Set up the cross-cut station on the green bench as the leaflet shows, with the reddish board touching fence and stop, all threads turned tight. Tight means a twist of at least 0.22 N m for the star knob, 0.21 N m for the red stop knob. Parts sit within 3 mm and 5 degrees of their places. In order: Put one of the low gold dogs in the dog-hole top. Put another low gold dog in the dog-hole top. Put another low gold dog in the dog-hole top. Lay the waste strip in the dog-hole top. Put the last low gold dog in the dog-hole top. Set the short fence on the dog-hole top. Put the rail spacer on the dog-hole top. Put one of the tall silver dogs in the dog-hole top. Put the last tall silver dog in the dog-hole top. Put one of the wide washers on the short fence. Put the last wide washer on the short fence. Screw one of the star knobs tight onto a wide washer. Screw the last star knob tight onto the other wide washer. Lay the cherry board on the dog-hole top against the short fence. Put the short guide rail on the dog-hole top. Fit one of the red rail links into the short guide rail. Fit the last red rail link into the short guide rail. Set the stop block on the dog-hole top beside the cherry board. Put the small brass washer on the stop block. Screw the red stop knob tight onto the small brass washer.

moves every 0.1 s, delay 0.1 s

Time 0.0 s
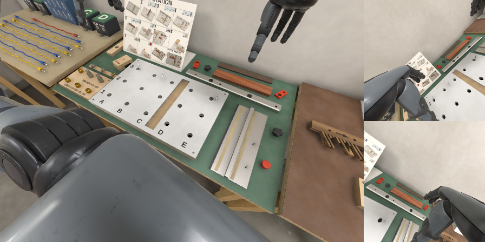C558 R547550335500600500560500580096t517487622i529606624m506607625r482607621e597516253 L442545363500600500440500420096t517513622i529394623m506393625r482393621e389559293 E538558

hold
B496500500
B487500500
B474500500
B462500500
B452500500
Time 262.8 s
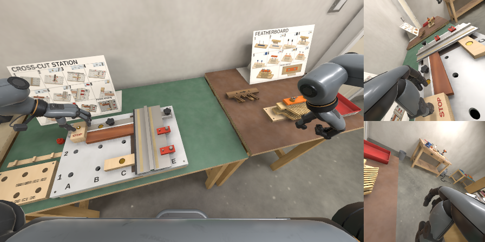C553 R615608320501600499592499462022t517520608i526573609m506544575r487540567e621524255 L388628338501600499417501445042t517483624i526423625m506424624r487460566e374535251 E500553

L479499515
L481499513
L472499503
L466499491
L488500482
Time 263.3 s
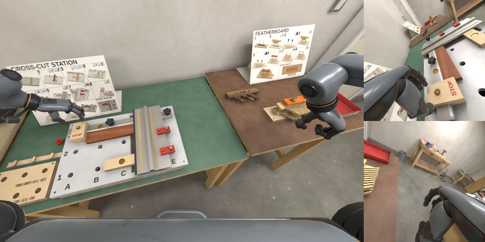C553 R615608320501600499592499462022t517520608i526573609m506544575r487540567e621524255 L374628342501600499417501444042t517482624i526424624m506424624r487460566e375540258 E500553

L515499477
L523499473
L522499476
L529501499
L533502524
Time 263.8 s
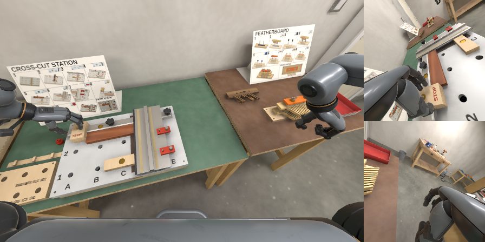C553 R615608320501600499592499462022t517520608i526573609m506544575r487540567e620524256 L381628331501600500417500444042t517483624i526424624m506424624r487460566e373534248 E500553

L511502528e502508520
L485500519
L478499515
L481500513
L472499502
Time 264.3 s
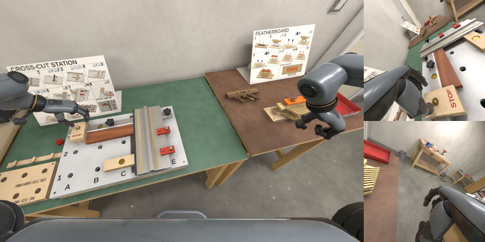C553 R615608320501600499592499462022t517520608i526573609m506544575r487540567e621524255 L381629343502600499417501444042t517482624i526424624m506424624r487460566e374538256 E500553

L465499490
L486499482
L515500478
L524500473
L522499475
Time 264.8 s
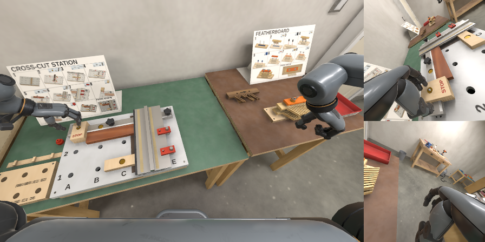C553 R615608320501600499592499462022t517520608i526573609m506544575r487540567e621524255 L377629335501600499417501444042t517482624i526424624m506424624r487460566e374538253 E500553

L528500499
L532502524
L511502528
L485500520
L479499515
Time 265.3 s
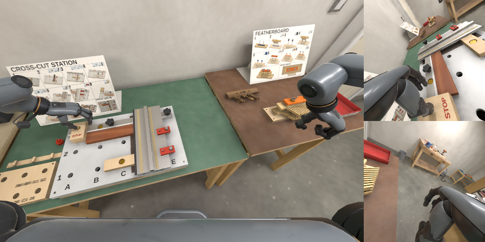C553 R615608320501600499592499462022t517520608i526573609m506544575r487540567e621524255 L386629339501600499417500444042t517482624i526423624m506424624r487460566e374537252 E500553

L481499513
L472499502e502504507
L465499489e500499500
L486499482
L515500478
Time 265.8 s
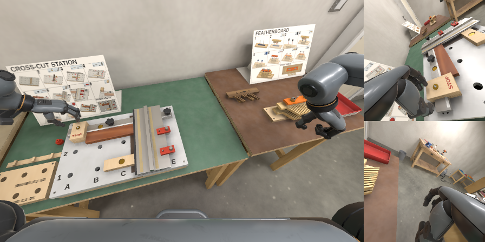C553 R615608320501600499592499462022t517520608i526573609m506544575r487540567e621524255 L371628340501600499417501444042t517482624i526423624m506424624r487460566e374540257 E500553

L524500473
L521499475
L528501499
L535502523
L525501523
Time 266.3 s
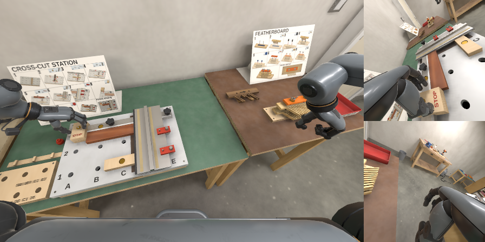C553 R615608320501600500592499462022t517520608i526573609m506544575r487540567e621524256 L386628334501600500417501444042t517482624i526423624m506424624r487460566e374534249 E500553

L509500510
hold
hold
hold
hold
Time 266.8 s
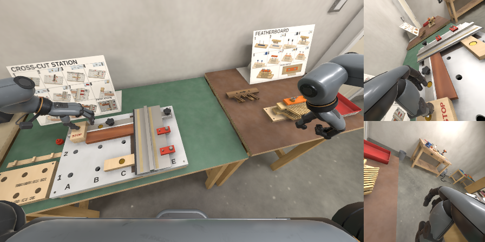C553 R615608320501600499592499462022t517520608i526573609m506544575r487540567e621524255 L390628338501600499417501444042t517482624i526423624m506424624r487460566e374536252 E500553

L487501506
L475500511
L477500514
L481500514
L472499504
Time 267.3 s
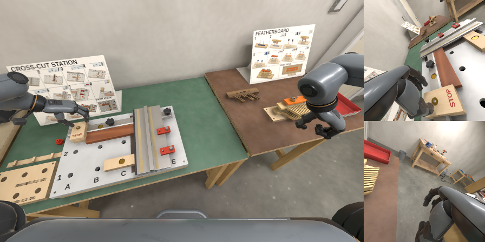C553 R615608320501600499592499462022t517520608i526573609m506544575r487540567e621524255 L381629343502600499417501444042t517482624i526423624m506424624r487460566e374539256 E500553

L465499490
L487499480
L515499477
L524500474
L522499476
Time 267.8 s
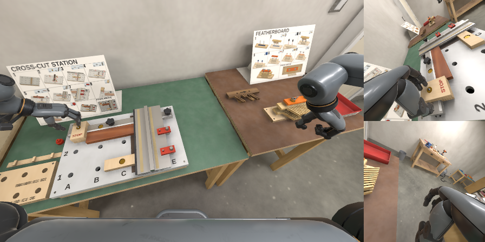C553 R615608320501600499592499462022t517520608i526573609m506544575r487540567e621524255 L377628335501600500417501444042t517482624i526423624m506424624r487460566e374538253 E500553

L529500499
L532502524
L511502527
L485501519e502507516
L478499516
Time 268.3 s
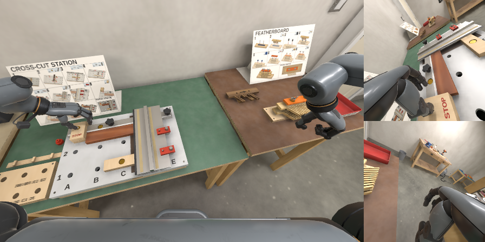C553 R615608320501600499592499462022t517520608i526573609m506544575r487540567e621524255 L386629339501600499417501444042t517482624i526423624m506424624r487460566e374537252 E500553

L481499514
L472500502
L465499489
L486499481
L515499478
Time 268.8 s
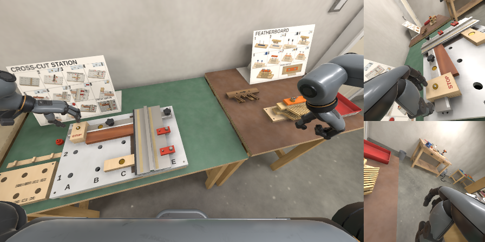C553 R615608320501600499592499462022t517520608i526573609m506544575r487540567e621524255 L371629340501600499417501444042t517482624i526423624m506424624r487460566e374541257 E500553

L524499474
L522499475
L528501499
L533502524
L512502528
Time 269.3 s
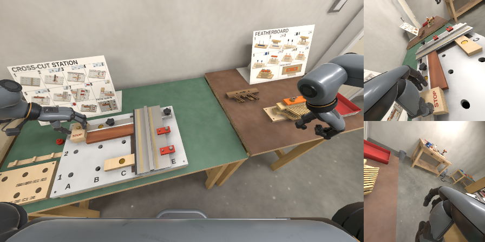C553 R615608320501600500592499462022t517520608i526573609m506544575r487540567e621524256 L385629335501600500417501444042t517482624i526423624m506424624r487460566e373535249 E500553

L485501519
L478499515
L481499513
L472499503e502504509
L466499491
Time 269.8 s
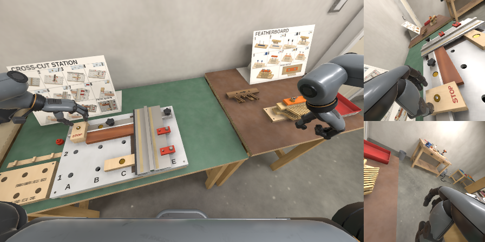C553 R615608320501600499592499462022t517520608i526573609m506544575r487540567e621524255 L379629344502600499417501444042t517482624i526423624m506424624r487460566e374541257 E500553

L487499482
L515500477
L524499473
L522499475
L527500499
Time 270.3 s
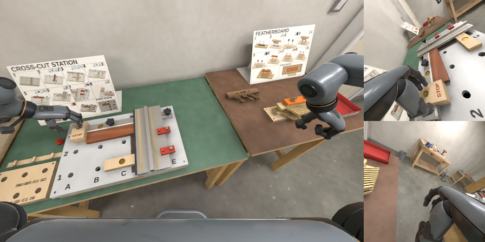C553 R615608320501600499592499462022t517520608i526573609m506544575r487540567e621524255 L379629333501600500417501444042t517482624i526423624m506424624r487460566e374536250 E500553

L531502523
L509502526
L484501519
L478500515
L482499513
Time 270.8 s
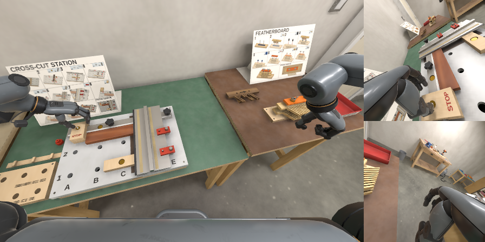C553 R615608320501600499592499462022t517520608i526573609m506544575r487540567e621524255 L383629341501600499417501444042t517482624i526423624m506424624r487460566e374538253 E500553

L473499503
L467499491
L488499482
L515499478
L523499474
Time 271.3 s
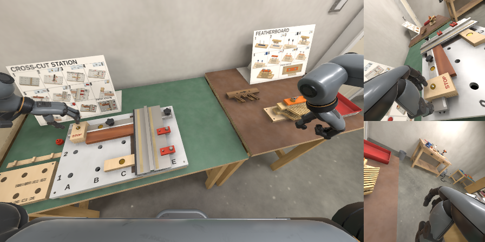C553 R615608320501600499592499462022t517520608i526573609m506544575r487540567e621524255 L374629338502600499417501444042t517482624i526423624m506424624r487460566e374540255 E500553

L519500475
L509502499
L501503523
L498503522
L499501509
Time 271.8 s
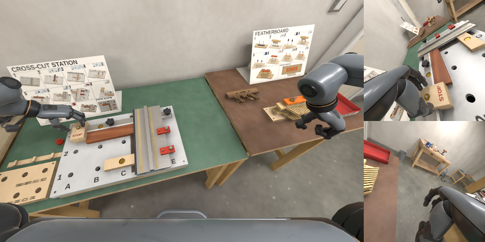C553 R615608320501600499592499462022t517520608i526573609m506544575r487540567e621524255 L380629337501600499417501444042t517482624i526423624m506424624r487460566e373538251 E500553

hold
hold
L500499499
hold
hold
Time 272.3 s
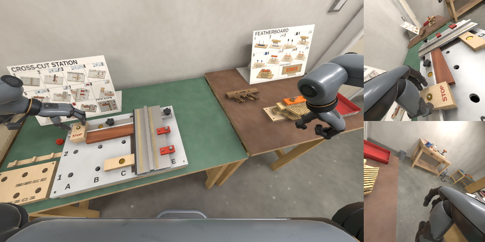C553 R615608320501600499592499462022t517520608i526573609m506544575r487540567e621524255 L380629338501600500417501444042t517482624i526423624m506424624r487460566e373539253 E500553

hold
L500487500
L500472499
L500460499
L500453500
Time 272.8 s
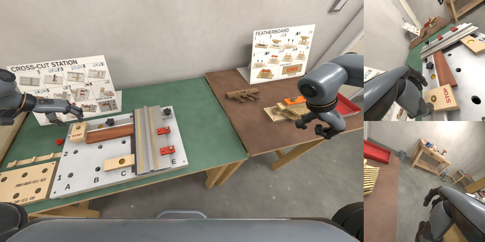C553 R615608320501600499592499462022t517520608i526573609m506544575r487540567e621524255 L380621338501600499417501444042t517482624i526423624m506424624r487460566e374536251 E500553

L499451501
L499454500
L499464500
L500475500
L500488500
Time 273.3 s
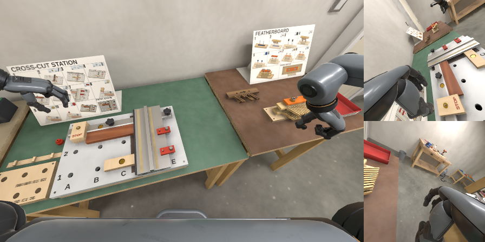C553 R615608320501600499592499462022t517520608i526573609m506544575r487540567e621524255 L379598338501600500417501444042t517482624i526423624m506424624r487460566e375529245 E500553

hold
hold
hold
B500500502
B504500511
B512500528
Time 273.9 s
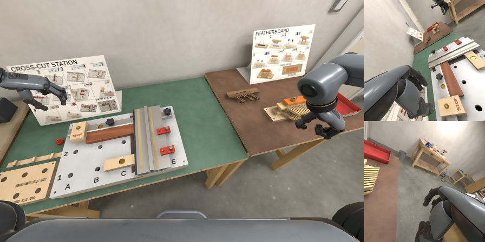C553 R615608320501600499592499462022t517520608i526573609m506544575r487540567e621524255 L379596338501600499417501444042t517482624i526423624m506424624r487460566e375529244 E500553

R499500502 L498501501 B519501546
R497501505 B523501557
L497503502 B524501558
B522501552
B517501542
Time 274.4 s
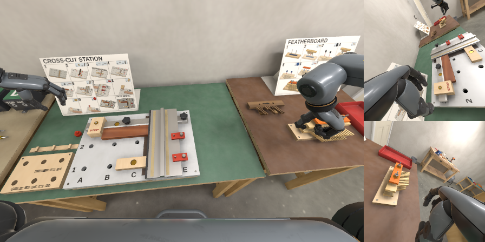C553 R615608320501600499592499462022t517520608i526573609m506544575r487540567e621524255 L379597338501600499417501444042t517482624i526423624m506424624r487460566e375529243 E500553

B510500524
R502499497 L502498498
R503499497 L503498500
R502500498
hold
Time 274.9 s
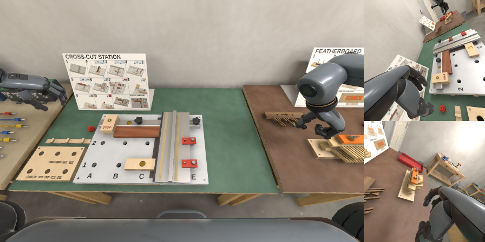C553 R615608320501600499592499462022t517520608i526573609m506544575r487540567e621524255 L379596338501600499417501444042t517482624i526423624m506424624r487460566e375529244 E500553

hold
hold
hold
hold
hold
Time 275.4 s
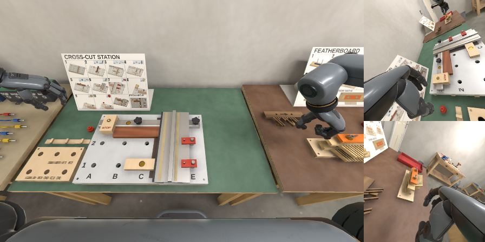C553 R615608320501600499592499462022t517520608i526573609m506544575r487540567e621524255 L379596338501600499417501444042t517482624i526423624m506424624r487460566e375529244 E500553

R500504500e500504500 L500504500e500504500
R500512500e500512500 L500512500e500512500
R500519500e500519500 L500520500e500519500
R500524500e500521502 L500525500e500522501
R500525500e500520502 L500524500e500521501
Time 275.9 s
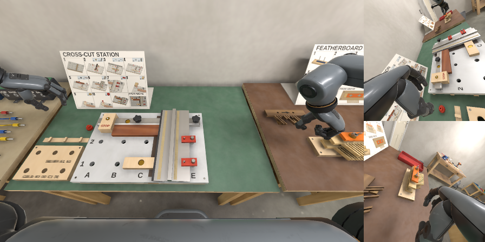C553 R615608320501600499592499462022t517520608i526573609m506544575r487540567e621524255 L379597338501600499417501444042t517482624i526423624m506424624r487460566e375529244 E500553

R500522500e500520501 L500521500e500520501
R500519500e500520500 L500519500e500520500
R500519500e500520499 L500520500e500520500
R500516500e500520498 L500516501e500520500
R500508500e501515496 L501508501e500514499
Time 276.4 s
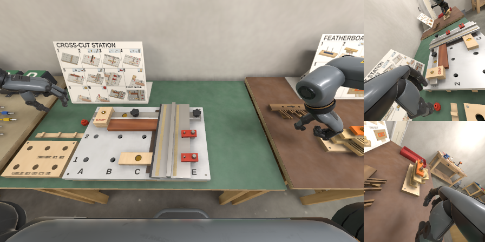C553 R615610320501600499592499462022t517520608i526573609m506544575r487540567e621524256 L379598338501600499417501444042t517482624i526423624m506424624r487460566e375529245 E500553

hold
hold
hold
hold
hold
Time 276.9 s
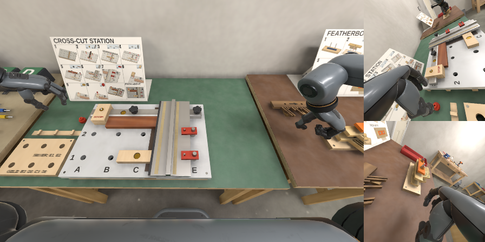C553 R615608320501600499592499462022t517520608i526573609m506544575r487540567e621524255 L379596339501600499417501444042t517482624i526423624m506424624r487460566e375529245 E500553

Lt500502500i500498501m500502499
Lt500509501i501490502m500514492
Lt500520501i502480502m500525477
Lt500526499i502479500m500529462
Lt500522497i502482497m500517462
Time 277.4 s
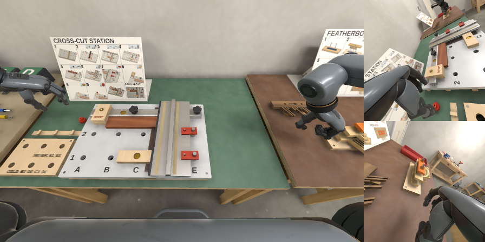C553 R615608320501600499592499462022t517520608i526573609m506544575r487540567e621524255 L379597339501600499417501444049t517491625i527413627m506438616r487460566e375529244 E500553

Li501490497m500508477
Lm500501489
Lm500501494
Lt501500500i500499500
L498504502497496499500t500494502i499506501
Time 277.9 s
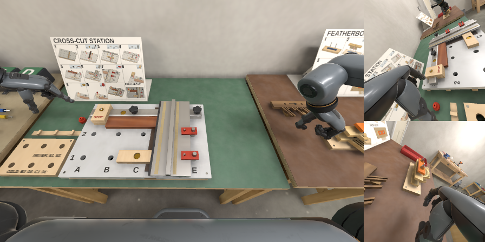C553 R615608320501600499592499462022t517520608i526573609m506544575r487540567e621524255 L379597339501600499417501444070t517513622i529397625m506456577r487460566e375529244 E500553

L496509505493489496500t500489502i499511501
L494516508489482493500t500484501i499512500
L492521509486477491500t500487500i499510499
L491524510486475489500t500491499i499509499
L491524510487474487500t500490500i499511500
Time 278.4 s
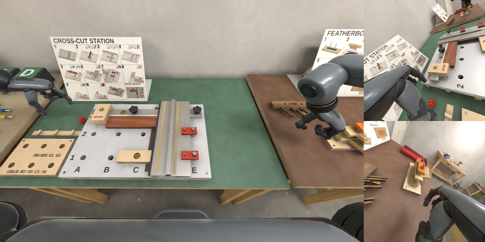C553 R615608320501600499592499462022t517520608i526573609m506544575r487540567e621524255 L377603341513598485434498425048t517497624i527410625m506456575r487460566e374533250 E500553

L490525510488472485500i499511500
L490525509490472484500i500505500
L490526508491473483500t500497500i500504500
L490526508493473483500
L490527507495474483500
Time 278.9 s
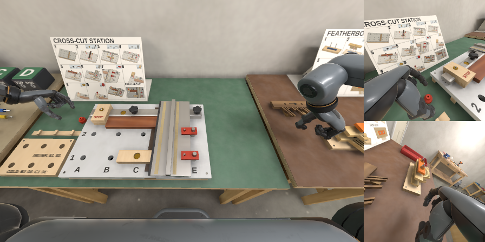C553 R615608320501600499592499462022t517520608i526573609m506544575r487540567e621524255 L373616346550584480477491403032t517488624i526422625m506456575r487460566e374543257 E500553

L491526506497476483500t500497500e498523499
L494524504499482487500t500499500i500502500e499523496
L496522501499489493500t500495499i500506499m500500499r500500499e500519498
Re500500500 L499515501500495497500t499498500i500499500m500500501r500500501e500513499
Li500498500
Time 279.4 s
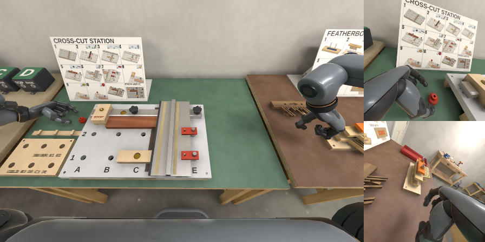C553 R615609320501600499592499462022t517520608i526573609m506544575r487540567e621524255 L370630350575567500512486402027t517485624i526426625m506456574r487460566e374555257 E500553

Lm500500501r500500501
hold
hold
hold
L507506500
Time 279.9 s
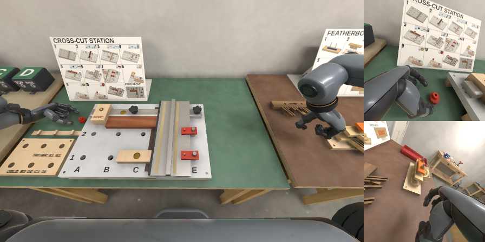C553 R615608320501600499592499462022t517520608i526573609m506544575r487540567e621524255 L370631350575566501513487402027t516484624i526424625m506456575r487460567e374556257 E500553

L515511500t501496500i500502500e499506494
L516512500t500491500i499508500e499509493
L513510500t500487500i499511500e499510495
L508507500t500488500i499512500
Lt500495500i499507500
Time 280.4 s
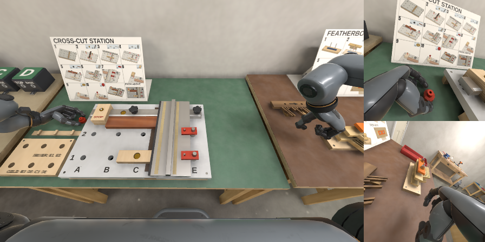C553 R615608320501600499592499462022t517520608i526573609m506544575r487540567e621524255 L376635350575566501513487402017t517476624i526430625m506456575r487460567e373559255 E500553

Lt501496498i500506498m500500498r500500499
Lt501489496i499511496m500500497r500500497
Lt502484495i499515495
R500500500 L502505499i499514495m500500497r500500497
Lt503483496i499516495m500500497r500500497
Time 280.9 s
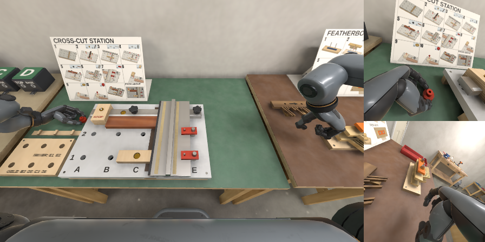C553 R615608320501600499592499462022t517520608i526573609m506544575r487540567e621524255 L377635351574567502514488402012t516473623i525434625m506456573r487460565e373559254 E500553

Lm500500497r500500497
Lm500500497r500500497
Lm500500497r500500497
L500503498
R499500501 L500498498499500499500m500500497r500500497e499502496
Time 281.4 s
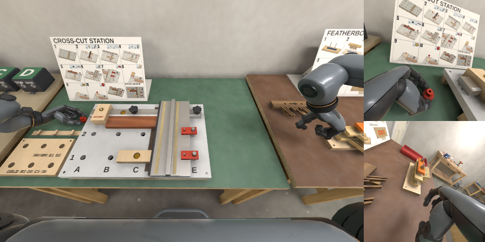C553 R615608320501600499592499462022t517520608i526573609m506544575r487540567e621524255 L377635351574567501513487402011t516472623i525434625m506456568r487460560e373559255 E500553

L501484498499501500500e497497491
L503468498500503502500t503487497i499514496m500500497r500499498e496487487
L511456494501512507500t502492498i499509498e496476488
L522452490502521513500t503490498i499510497m500499498r500499499
L529461488504527518500t503488497i499512496r500499499
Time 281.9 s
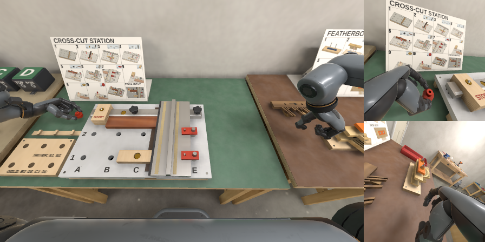C553 R615608320501600499592499462022t517520608i526573609m506544575r487540567e621524255 L380621348569572493502488401011t516473623i525434625m506456564r487459558e372554250 E500553

L532473486506531520500t503486497i499514496r500499499
L532482485508533519500t503484496i499515495r500499499
L532486483510533517500t503483495i499516495
L533489482513532515500r500499500
L533492481515532514500t503489497i499511497
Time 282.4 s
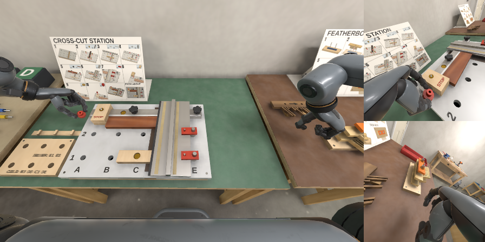C553 R615608320501600499592499462022t517520608i526573609m506544575r487540567e621524255 L397609339528593477448494415011t515472623i525434625m506455563r486458556e373540246 E500553

L532494481516532512500t503491498i499509497
L531496480517532510500t503493499i499508498
L531498480518533508500t503493499i499507498
L530500480519533505500t503491498i499509498
L529501480520532502500t502489497i499510497
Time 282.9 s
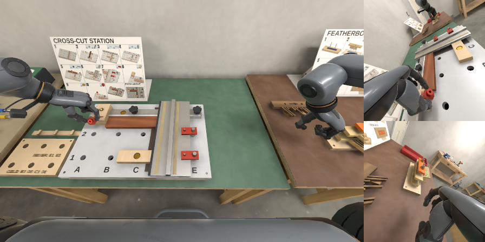C553 R615608320501600499592499462022t517520608i526573609m506544575r487540567e621524255 L413607329500600502408501460013t517473624i525434625m506455563r486457557e375527241 E500553

L529503480520532499500t502487497i499512497
L528504480520533497500t502486496i499514496
L526505481520533495500t503484496i499516495
L524507482518531492500
L523510484516529491500
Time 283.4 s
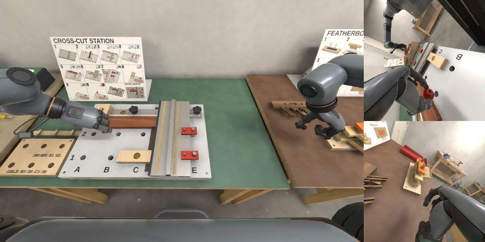C553 R615608320501600499592499462022t517520608i526573609m506544575r487540567e621524255 L429609320516592537403508522012t516473623i525434625m506455563r486457557e378520238 E500553

L517516489511521493500
L509519494506512495500
L503513497502506498500t503486497i499514496
Lt503492498i499509497
Lt502493498i499507498
